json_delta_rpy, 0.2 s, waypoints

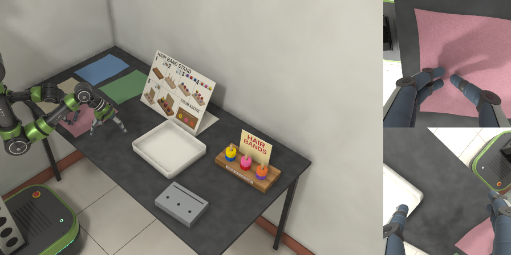R 420 -382 943, 0 0 -100, -71 71 0, 126, tips 0 -75 146, 12 75 147, -12 74 147. L 417 -50 803, 0 0 -100, 100 0 0, 9, tips 0 13 145, 12 -12 147, -12 -12 147. Base. Camera -278 -1570 2214, 53 50 -69, 69 -73 0

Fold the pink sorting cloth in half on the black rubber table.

{"right": {"position": {"x": -0.5, "y": 0.2, "z": 0.2}, "thumb": {"thumb_x": 0.0, "thumb_y": 0.5, "thumb_z": 0.0}, "index": {"index_x": 0.0, "index_y": -0.7, "index_z": 0.1}, "middle": {"middle_x": 0.0, "middle_y": -0.7, "middle_z": 0.1}}, "left": {"position": {"x": -1.9, "y": 0.0, "z": -0.4}, "grip": 0.14, "thumb": {"thumb_x": 0.0, "thumb_y": 3.0, "thumb_z": 0.0}, "index": {"index_x": 0.0, "index_y": -4.0, "index_z": 0.0}, "middle": {"middle_x": 0.0, "middle_y": -3.0, "middle_z": 0.0}}, "base": {"forward": -0.2, "left": 0.7, "turn_left": 0.0}}
